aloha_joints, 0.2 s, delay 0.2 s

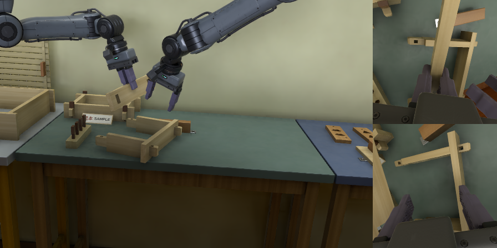R joints -31 61 -52 129 15 -42 79, 148 -196 152, 33 26 -91, -24 -91 -34, 75. L joints -3 6 -45 105 -66 -74 93, 226 -81 174, 3 -33 -94, -33 -90 30, 15. Torso joints 676. Base. Camera -1070 -368 484, 95 6 -31, 9 -99 6
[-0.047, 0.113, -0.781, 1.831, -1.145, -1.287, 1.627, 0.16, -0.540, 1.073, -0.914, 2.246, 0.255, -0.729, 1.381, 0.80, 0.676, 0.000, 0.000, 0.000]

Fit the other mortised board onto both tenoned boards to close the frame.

[-0.029, 0.218, -0.993, 1.809, -0.990, -1.458, 1.726, 0.00, -0.484, 0.918, -0.951, 2.151, 0.218, -1.036, 1.288, 0.80, 0.676, 0.000, 0.000, 0.000]
